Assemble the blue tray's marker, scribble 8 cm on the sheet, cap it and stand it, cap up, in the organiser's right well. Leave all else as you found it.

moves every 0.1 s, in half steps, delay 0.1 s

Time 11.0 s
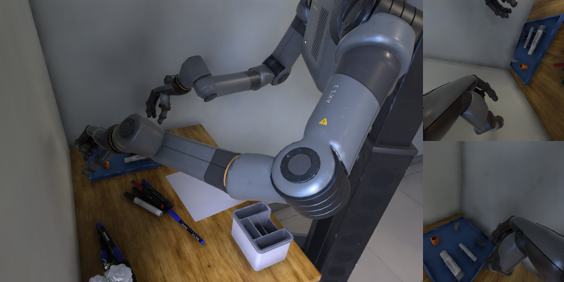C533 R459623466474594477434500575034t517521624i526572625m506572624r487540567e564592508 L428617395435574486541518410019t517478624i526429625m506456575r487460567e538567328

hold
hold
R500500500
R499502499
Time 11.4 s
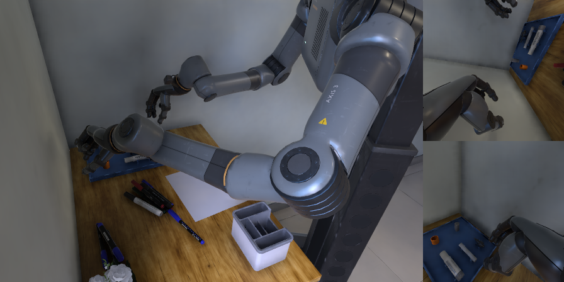C533 R460623466474594477434500575034t517521624i526572625m506572624r487540567e564592508 L428617395435574486540518410019t517478624i526429625m506456575r487460567e538567328

R498506487497500497500e489498497
R495514465496498493500e473492493
R492522442496498487500e455486487
R490532427495500482500e436478480
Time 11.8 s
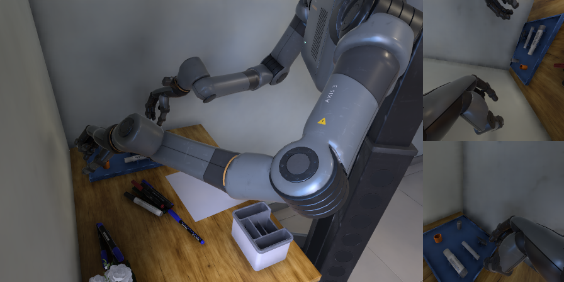C533 R459625461478594475434504575034t517521624i526572625m506572624r487540567e558591507 L428617396435574486540518410019t517478624i526429625m506456575r487460567e538567328

R492536420497500477500e423470476
R495536425501502476500e418460470
R495530439508508477500e416450466
R491524458514512480500e416442463
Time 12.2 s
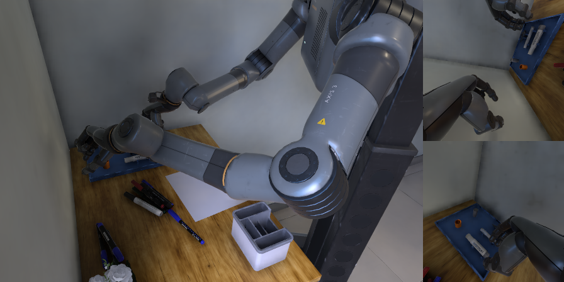C533 R458634443494597476438515577034t517521624i526572625m506572624r487540567e540582500 L428617395435574486540518410019t517478624i526429625m506456575r487460567e538567328

R486514480518516484500e423440464
R479502502520520488500e433438466
R476490513521520493500e444440465
R476484522520518497500e457448470
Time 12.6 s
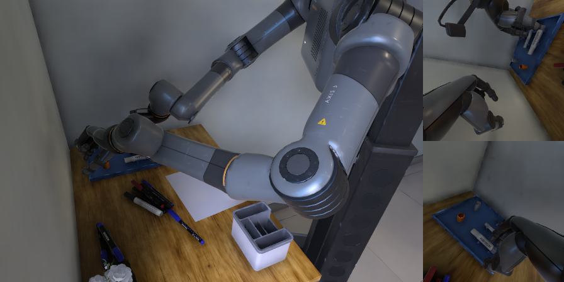C533 R454635443501600491451508587034t517521624i526572625m506572624r487540567e526569492 L428617395435574486540518410019t517478624i526429625m506456575r487460567e538567328

R480482520516516501500e469460478
R486484514510510501500e480474486
R493492507506504500500
R497498503
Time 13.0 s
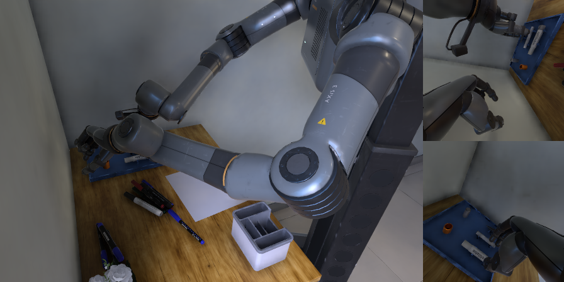C533 R450632446500600500458500591034t517521624i526572625m506572624r487540567e521563489 L428617395435574486540518410019t517478624i526429625m506456575r487460567e538567328

hold
hold
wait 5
R500510500i500499500
R500522500t500505499i500497499m500498499r500500499
